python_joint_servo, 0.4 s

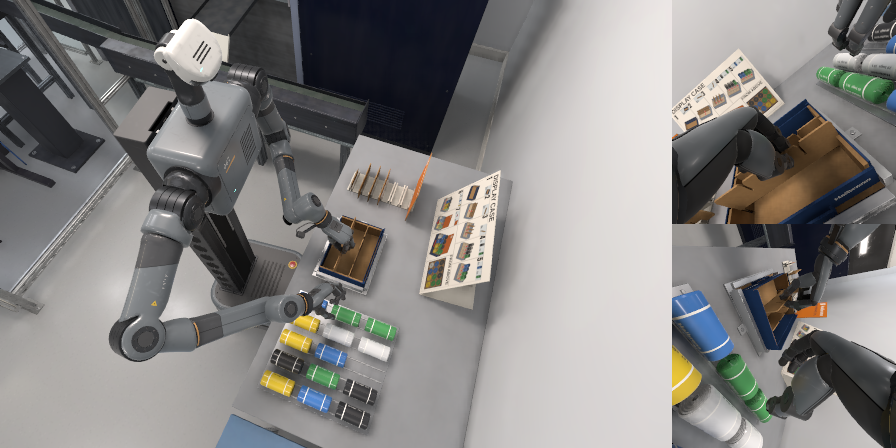R joints 3 83 -52 120 -4 -4 5, 468 -240 137, 65 -8 -76, 12 99 -1, 50, tips 17 14 124, 27 80 125, 6 80 125, -13 41 67. L joints 2 19 -60 107 -28 -65 64, 435 -19 87, 15 -5 -99, -98 13 -16, 0, tips 17 -40 123, 24 -53 125, 6 -53 124, -14 -43 56. Torso joints 805. Base. Camera 535 -560 1275, -11 47 -88, 97 26 2
right.servo_j([0.058, 1.443, -0.901, 2.098, -0.062, -0.078, 0.084])
right.gripper.move(0.050)
right.move_thumb(0.017, 0.014, 0.124)
right.move_index(0.027, 0.080, 0.125)
right.move_middle(0.006, 0.080, 0.125)
right.move_ring(-0.013, 0.041, 0.067)
left.servo_j([0.040, 0.340, -1.042, 1.872, -0.482, -1.138, 1.109])
left.gripper.move(0.000)
left.move_thumb(0.017, -0.040, 0.123)
left.move_index(0.024, -0.053, 0.125)
left.move_middle(0.006, -0.053, 0.124)
left.move_ring(-0.014, -0.043, 0.056)
torso.move(0.805)
base.move(0.000, 0.000, 0.000)

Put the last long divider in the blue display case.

right.servo_j([0.057, 1.444, -0.900, 2.099, -0.062, -0.077, 0.084])
right.move_thumb(0.017, 0.013, 0.124)
left.servo_j([0.040, 0.341, -1.054, 1.791, -0.510, -1.072, 1.164])
left.move_thumb(0.020, -0.056, 0.117)
left.move_index(0.023, -0.042, 0.121)
left.move_middle(0.006, -0.048, 0.121)
left.move_ring(-0.013, -0.043, 0.056)
